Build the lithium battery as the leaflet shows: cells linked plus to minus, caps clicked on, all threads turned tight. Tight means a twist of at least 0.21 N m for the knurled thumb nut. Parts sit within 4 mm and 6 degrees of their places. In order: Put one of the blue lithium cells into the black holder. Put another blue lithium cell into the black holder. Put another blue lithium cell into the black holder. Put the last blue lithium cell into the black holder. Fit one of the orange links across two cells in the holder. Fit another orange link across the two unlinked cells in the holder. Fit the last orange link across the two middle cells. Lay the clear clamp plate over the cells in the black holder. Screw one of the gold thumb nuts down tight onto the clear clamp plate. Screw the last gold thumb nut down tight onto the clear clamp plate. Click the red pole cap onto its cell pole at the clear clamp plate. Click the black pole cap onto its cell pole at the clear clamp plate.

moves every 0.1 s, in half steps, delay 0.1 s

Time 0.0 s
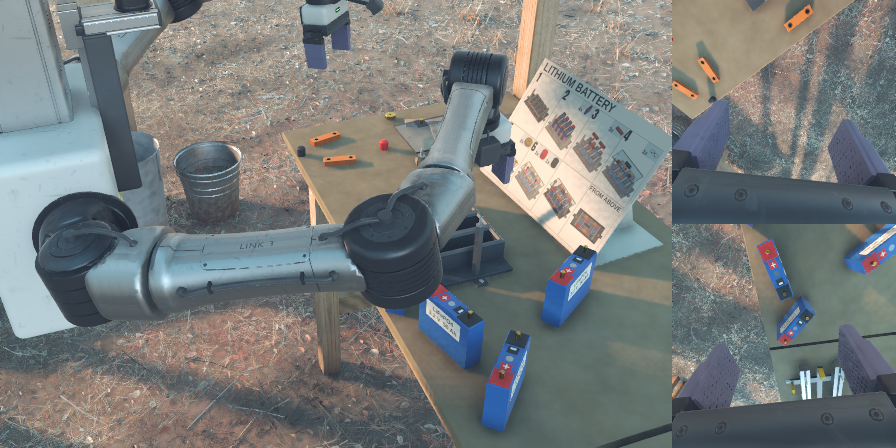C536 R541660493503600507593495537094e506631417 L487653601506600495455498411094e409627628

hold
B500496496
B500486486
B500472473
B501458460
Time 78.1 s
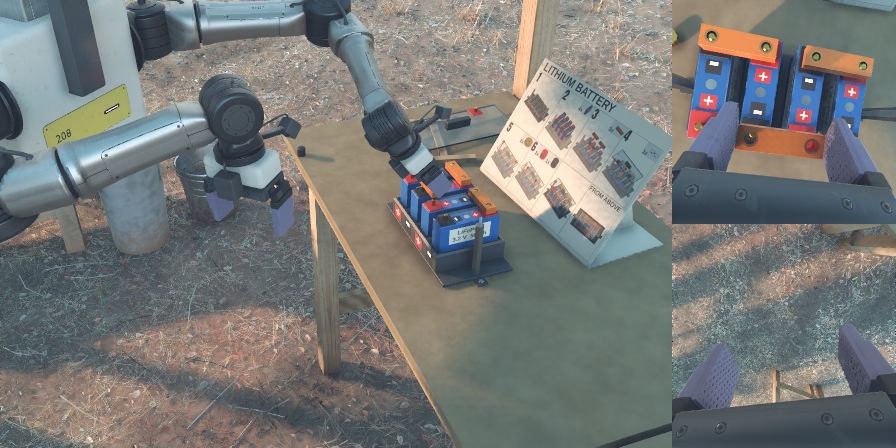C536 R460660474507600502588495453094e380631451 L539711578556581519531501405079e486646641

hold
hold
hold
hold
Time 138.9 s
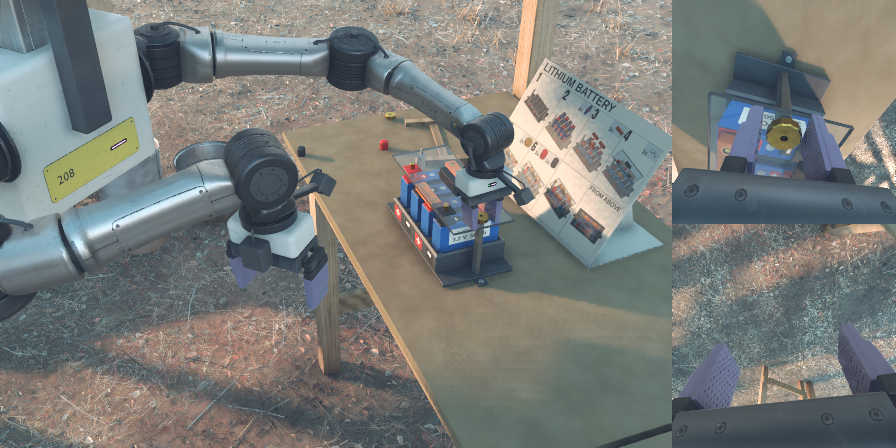C536 R472660435507600502588495453094e392631413 L558716547502600497420500440038e498654603

L501500501500382500500
L501500499500382500500
L501500499500380500500
L500500500500380500500e499494496
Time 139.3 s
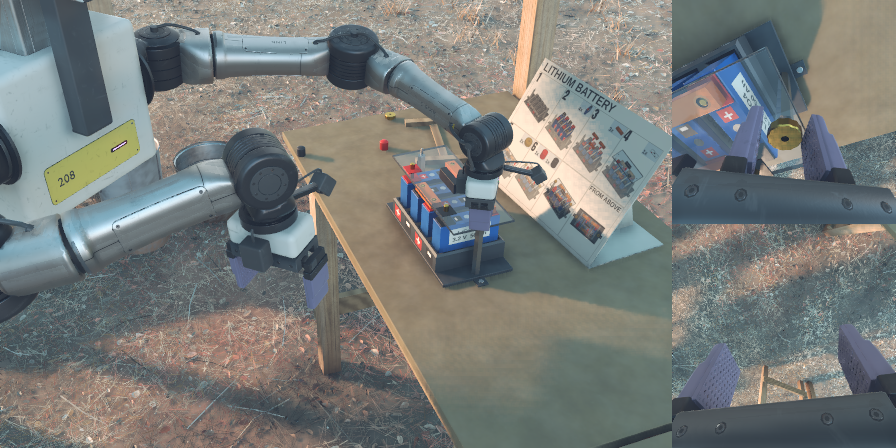C536 R472659435507600502588495453094e392631413 L558716547503600500483500401038e498653602

L499500501500380500500
L499500501500382500500
L499500501500380500500
L500500500500382500500
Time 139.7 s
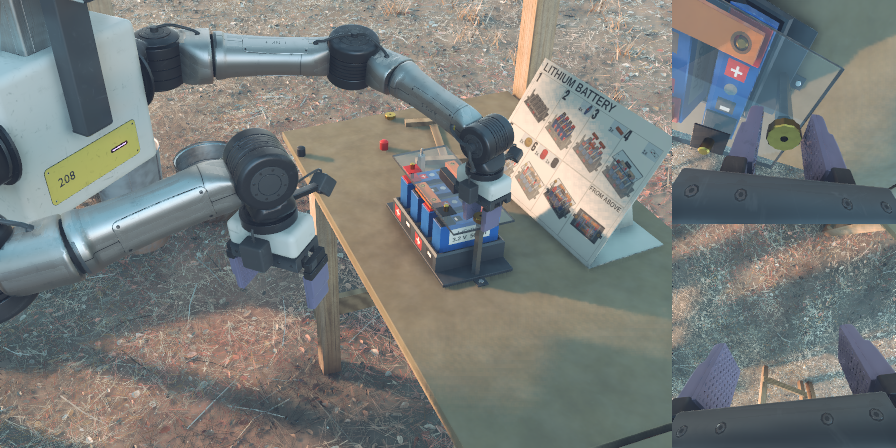C536 R472660435507600502588495453094e392631413 L558716547502600503565500424038e498653601

L500500500500384500500
L500500500500398500500
L500500500500416500461
L500500500500444500500e499496499
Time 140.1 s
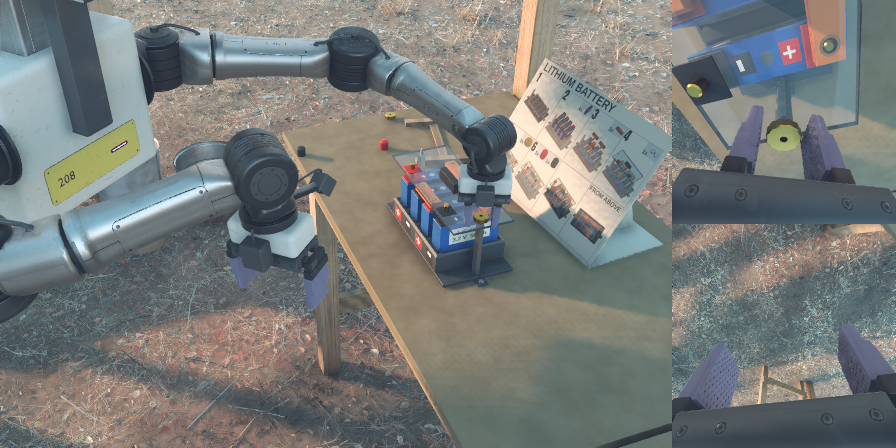C536 R472660435507600502588495453094e392631413 L558716547500600504600500503038e498653599

L500500500500468500500
L500500500499484499500
hold
L500500500500500500500
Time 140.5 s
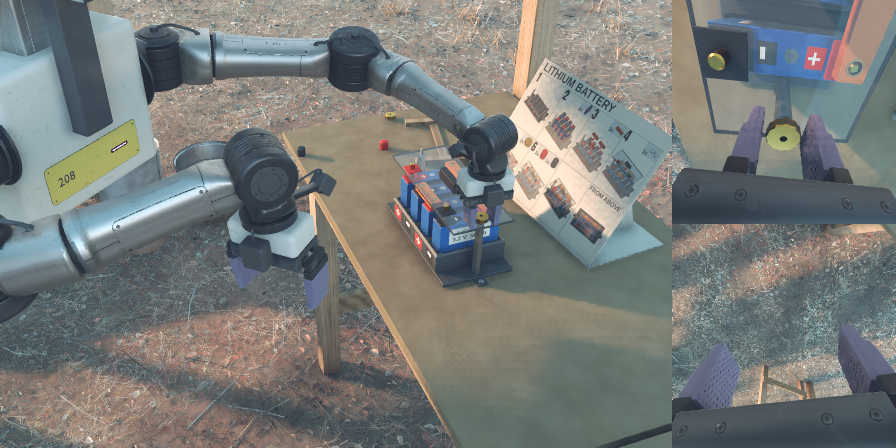C536 R472660435507600502588495453094e392631413 L558716547499600503597500525031e498653599

hold
hold
hold
L500500500500530500500
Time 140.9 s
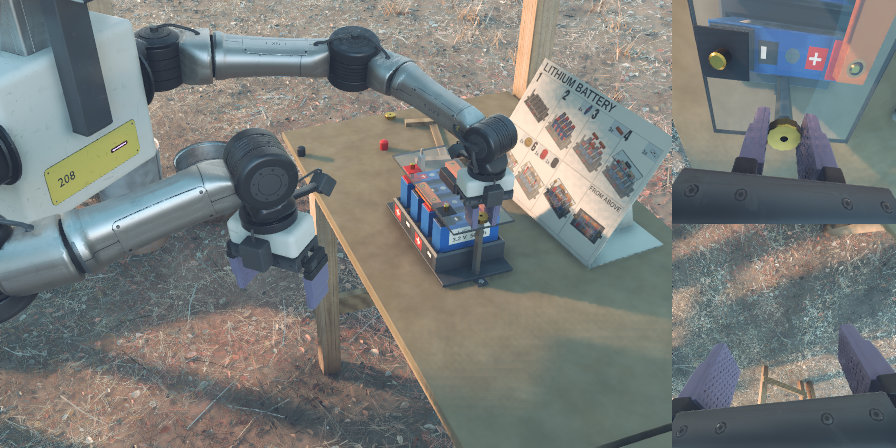C536 R472660435507600502588495453094e392631413 L558716547499600503597500525028e498653599

L500500500500564500500
L500500500500592500500
L500500500500608500500
L500500500500616500500
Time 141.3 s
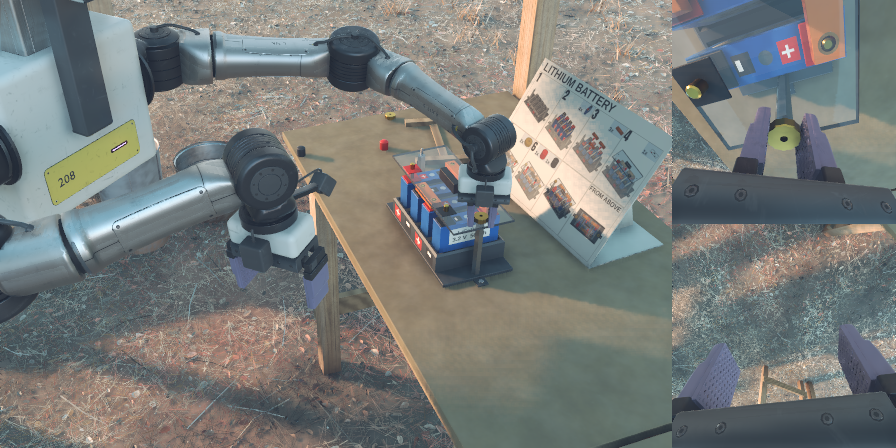C536 R472660435507600502588495453094e392631413 L558716547501600503594500465027e498653600

L500500500500616500500
L500500500500616500500e500494506
L500500500501618499500
L500500500501618499500
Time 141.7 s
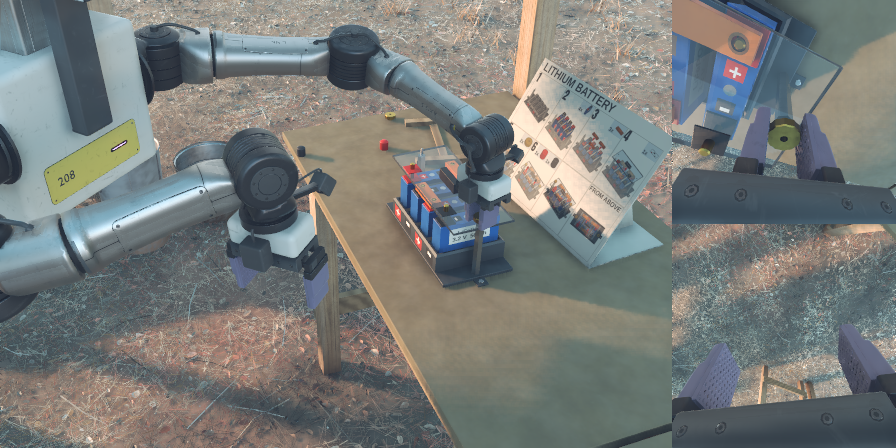C536 R472659435507600502588495453094e392631413 L558716547503600501545500411027e498653601

L500500500501618499500
L500500500500618500500
L500500500500618500500
L500500500500618500500
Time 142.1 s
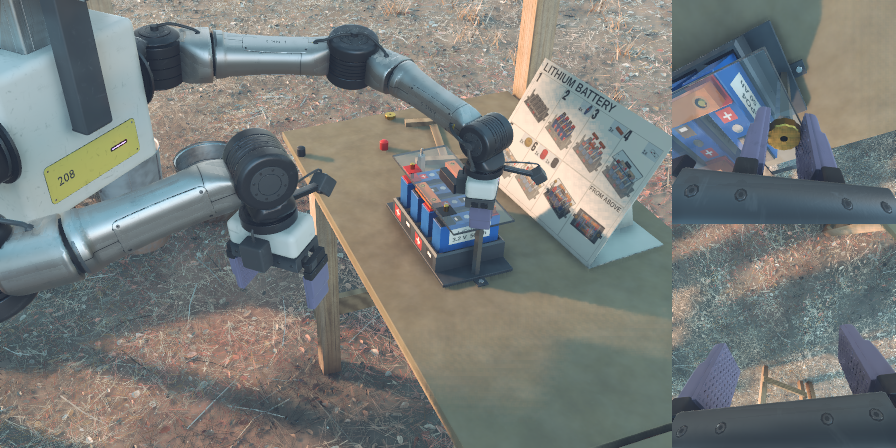C536 R472660435507600502588495453094e392631413 L558716547503600499461500408027e498653602

L500500500500616500500
L500500500499616499500
L500500500499618499500
L500500500499618499500
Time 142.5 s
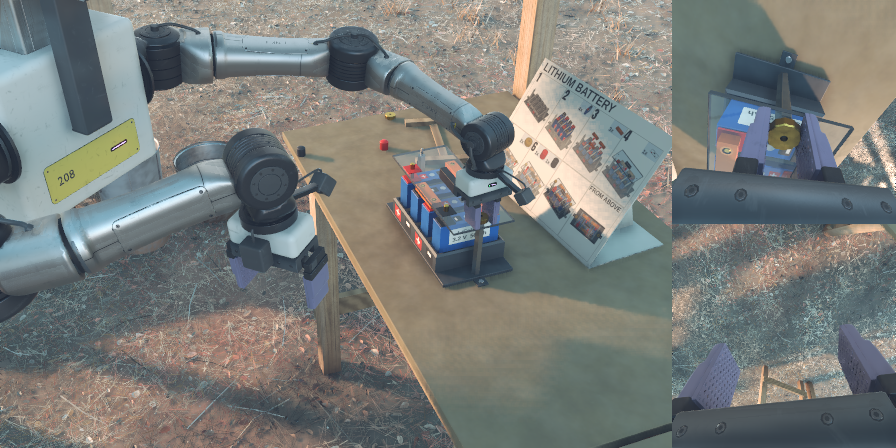C536 R472660435507600502588495453094e392631413 L558716547501600497405500468027e498654603

L500500500500614500500
L500502500500602500500e499498496
L500500500499582499500
L500500500499548499500
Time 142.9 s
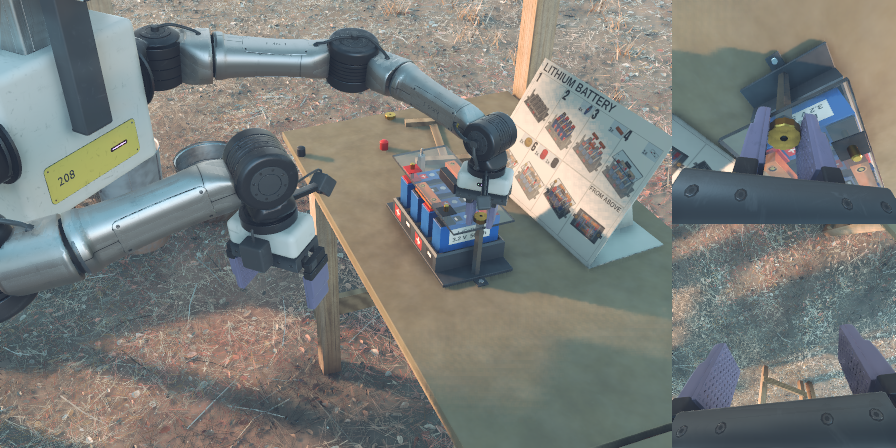C536 R472660435507600502588495453094e392631413 L558716547498600497413500549027e498654601

hold
hold
hold
L500502500500520500500
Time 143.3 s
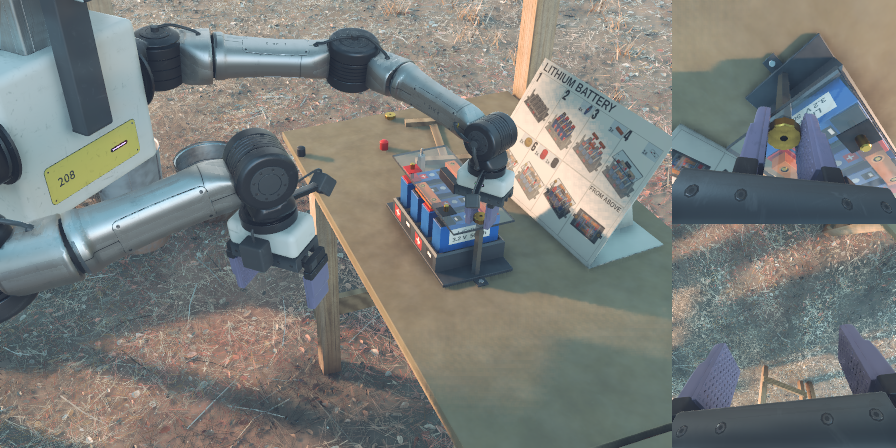C536 R472660435507600502588495453094e392631413 L558716547498600497417500555027e498654601

L500502500500538500500
L500502500500546500500
L500502500500544500500
L500502500500532500500
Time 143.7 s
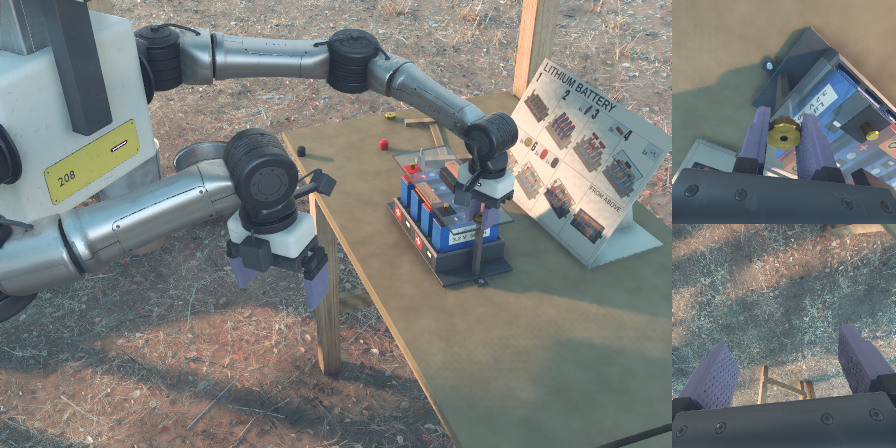C536 R472660435507600502588495453094e392631413 L557716547497600498432500573027e498655601

hold
hold
hold
L499502499499502499512
hold
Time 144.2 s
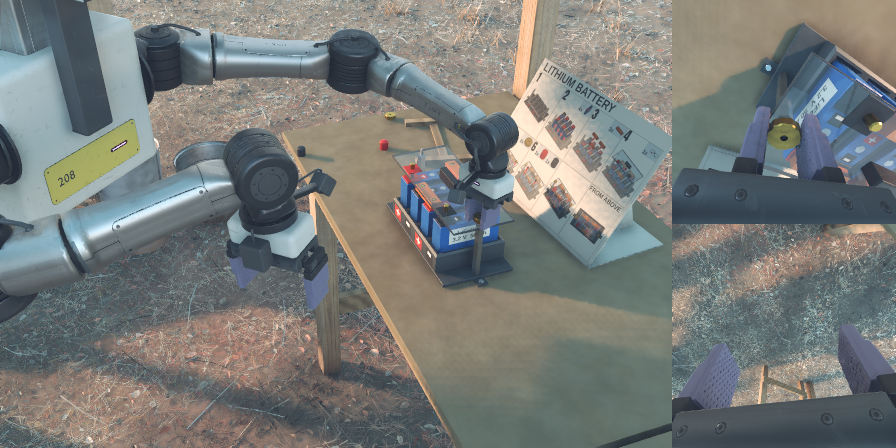C536 R472660435507600502588495453094e392631413 L558716547497600498438500579028e498655601

hold
hold
hold
hold
hold
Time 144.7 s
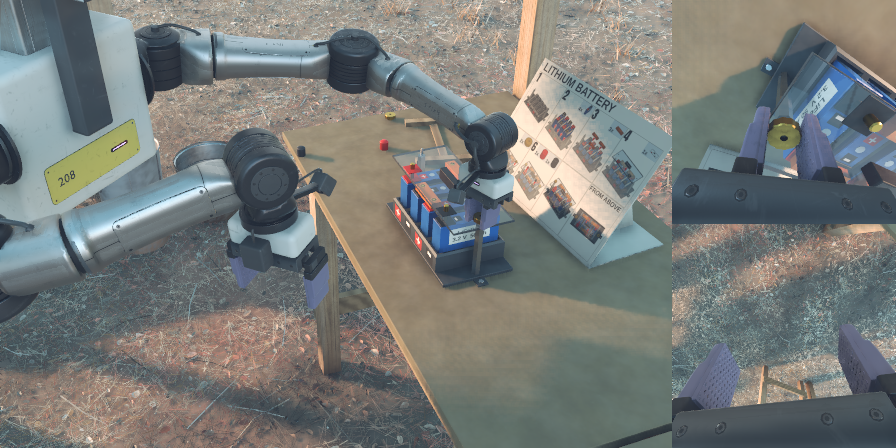C536 R472660435507600502588495453094e392631413 L558716547497600498438500579028e498655601

L499502501500502500500
hold
hold
L500492503
L500476503
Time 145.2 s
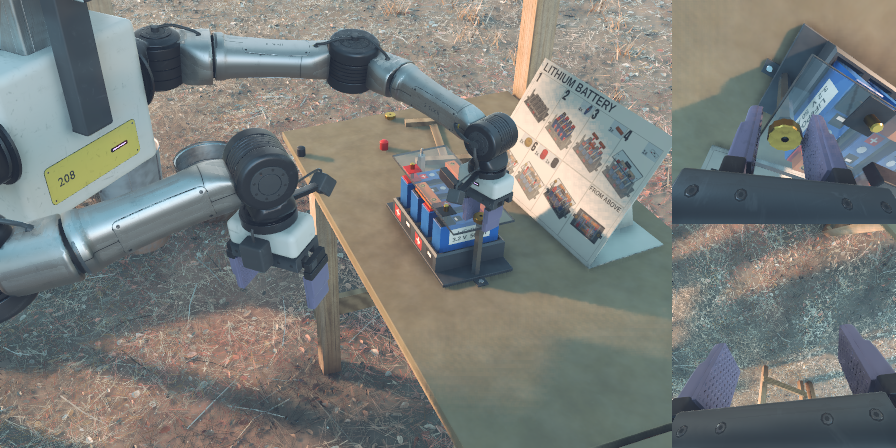C536 R472659435507600502588495453094e392631413 L557716547498600498439500579039e498655601

L500456500
L501440499
L500440500
L500454500
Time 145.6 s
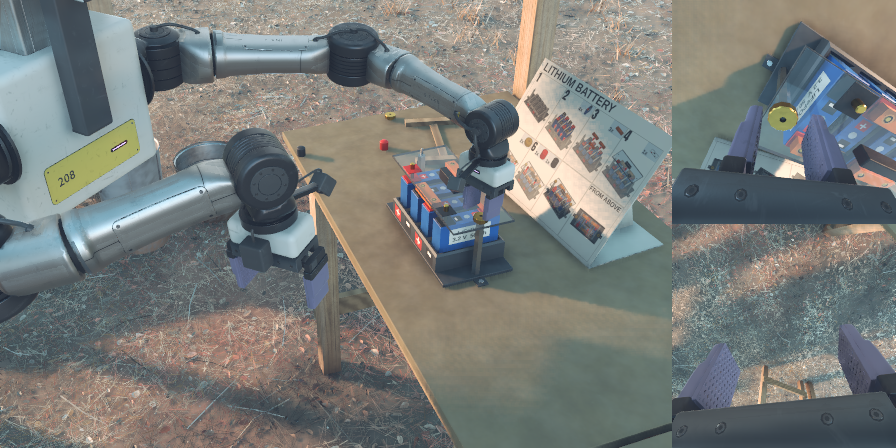C536 R472660435507600502588495453094e392631413 L557706547498600498439501579040e498650603

L499474499
L499488499
hold
hold
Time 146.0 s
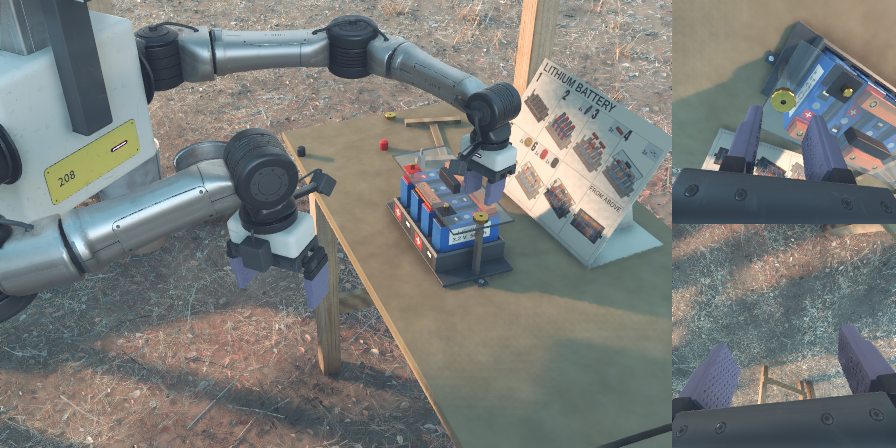C536 R472660435507600502588495453094e392631413 L557701547498600498439500579040e498648603

hold
B498502502
B490509507
B479518514
B469527520
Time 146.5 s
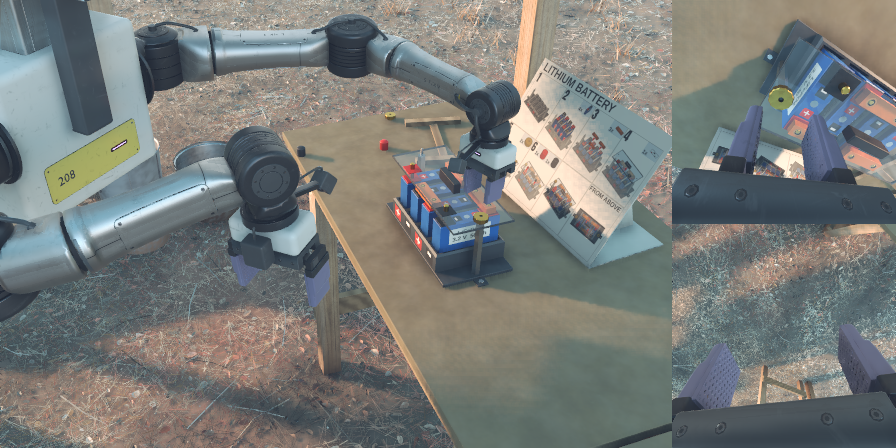C536 R473659437507600502588494453094e393631415 L557701549498600497439501579040e497648606

B461534526
B456539530
B455542531
B457542530
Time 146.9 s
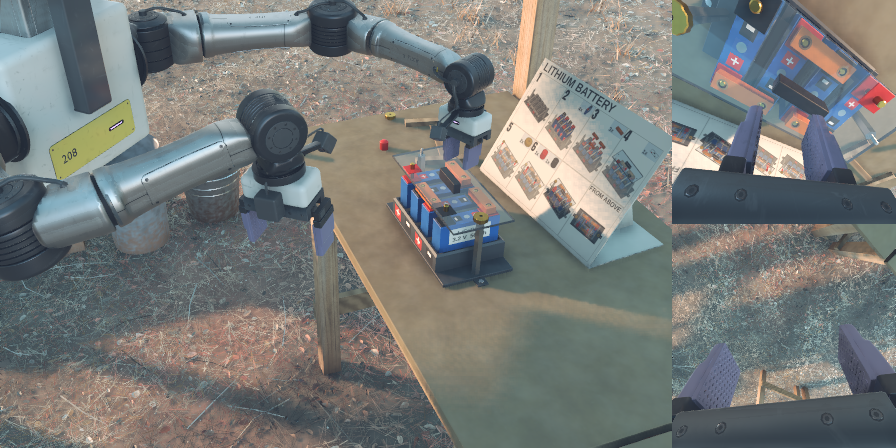C536 R474659470507600503592495461094e397631444 L549701589498600497432500573040e483648644

B463539527
B470533523
L503500495 B478524517
B488514509
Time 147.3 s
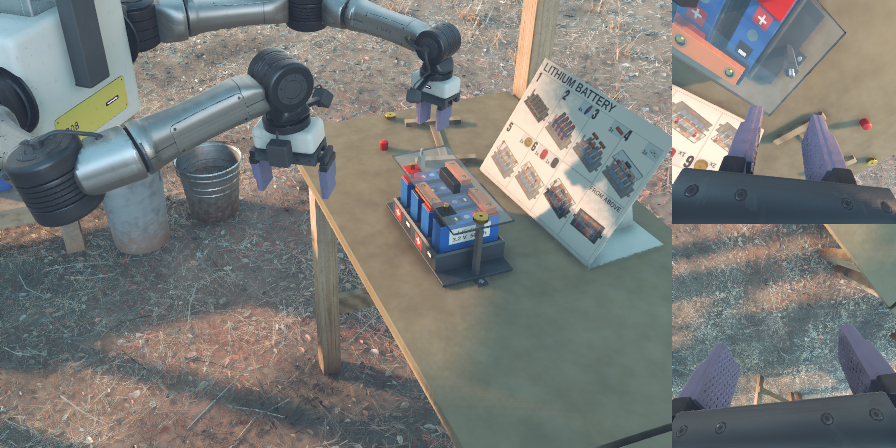C536 R475660501507600504595495468094e400631466 L540701625498600497427500568040e471648671

hold
hold
hold
hold
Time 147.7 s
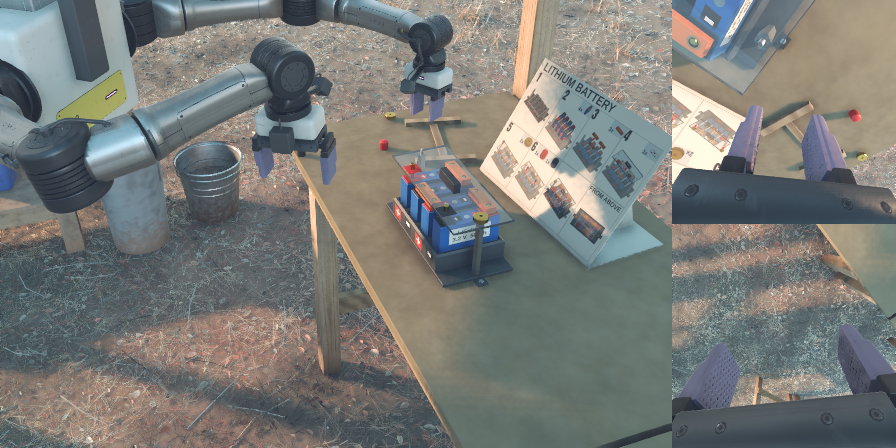C536 R475659504507600503595495469094e400631468 L539701628498600497426501567040e471648673

hold
hold
hold
L496506514500484500509
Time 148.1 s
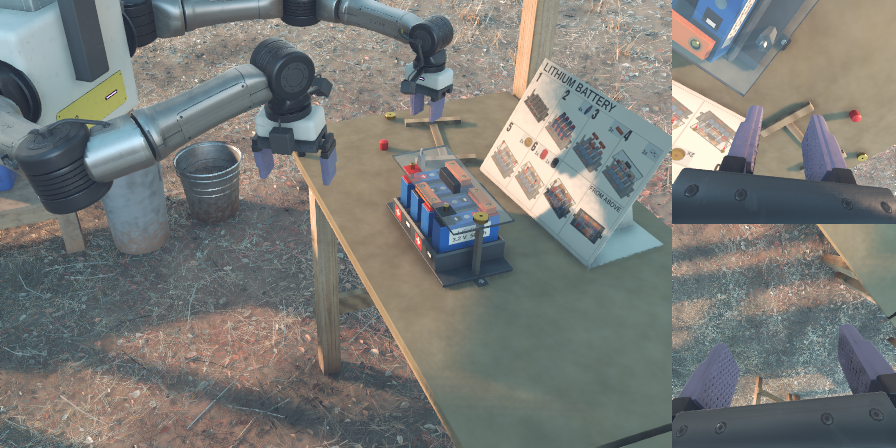C536 R475660504507600504595495469094e400631467 L539701628498600497426500567040e471648673

L494514532500468500500
L491522553500448500500
L489528566500432500500
L489530574500424500500
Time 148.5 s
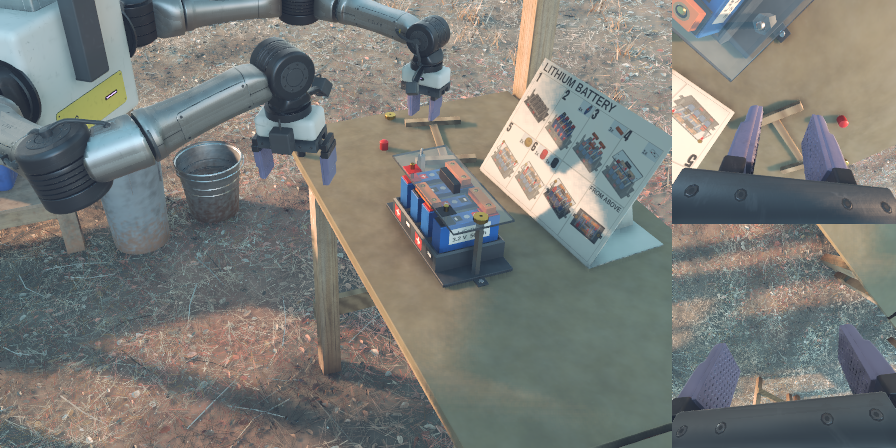C536 R475660504507600504595495469094e400631467 L538703634499600497413500550042e469649678

L489530577500422500500
L489530577501420501500
L486532577501420501500
L486532577500420500500
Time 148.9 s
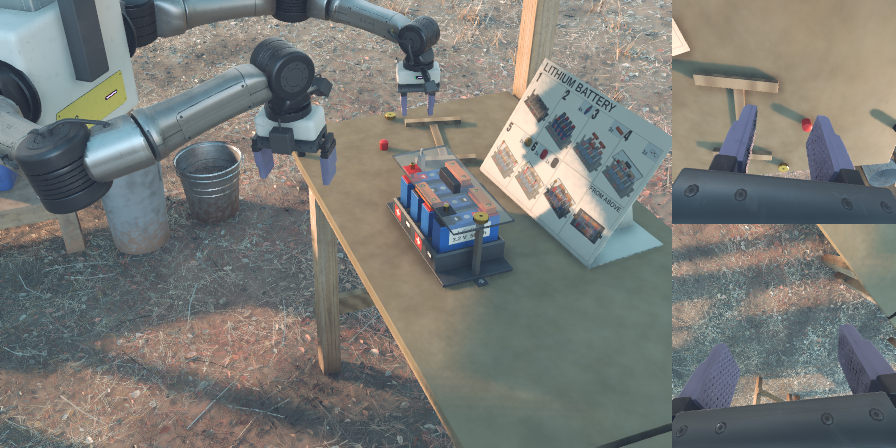C536 R475660504507600504595495469094e400631467 L535711653500600497401500487049e462652692

L487532579500420500500
L489530577501420501500
L487530576501420501500
L486532577500420500500e476500533
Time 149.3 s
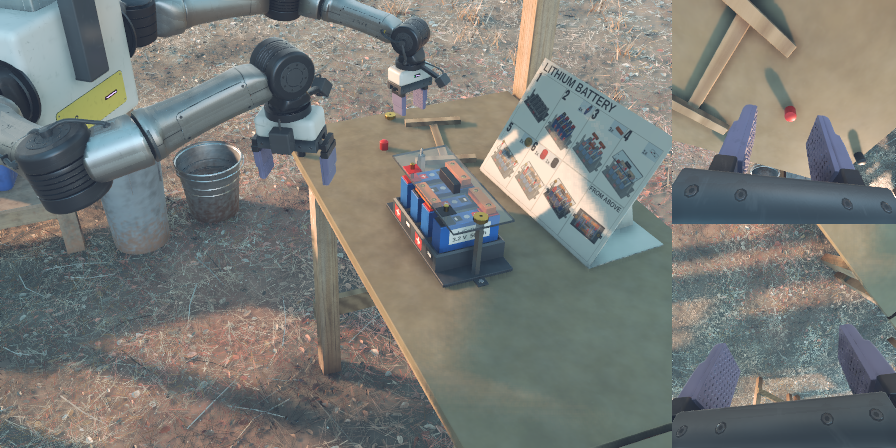C536 R475660504507600504595495469094e400631467 L533717669501600498425500434049e457654700

L486532577500420500500
L487530579501420501500
L487532579501420501500
L487532576500420500500
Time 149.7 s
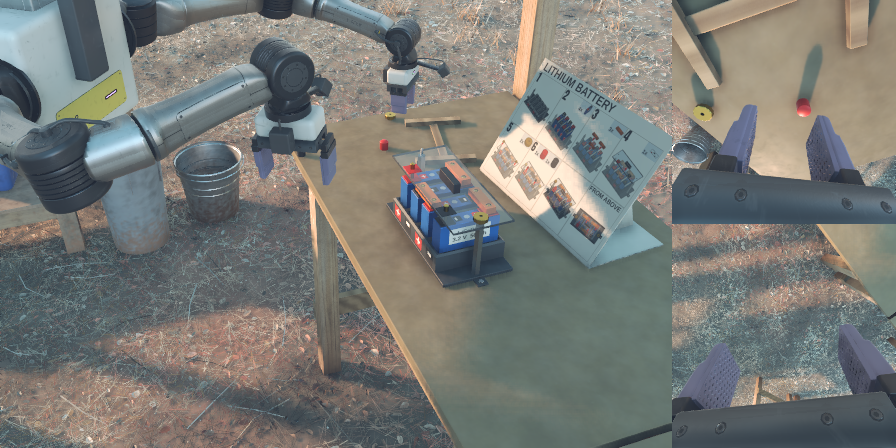C536 R475660504507600504595495469094e400631467 L530723684501600500468500405049e454655704

L486532577500420500500
L487530576500420500500
L487530576500422500500
L488530573499424501500
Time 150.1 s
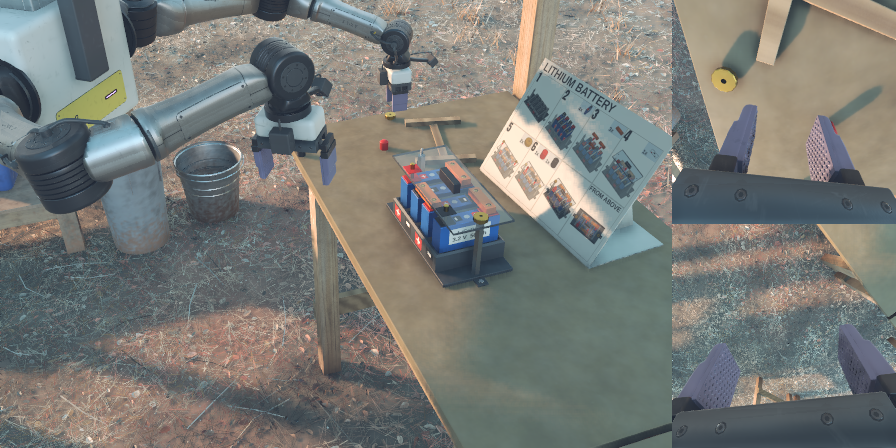C536 R475660504507600504595495469094e400631467 L527730700501600500526500403049e450657708

L489528569499430501500
L492520551500446500500
L495514534500464500500
L498506518501482501500
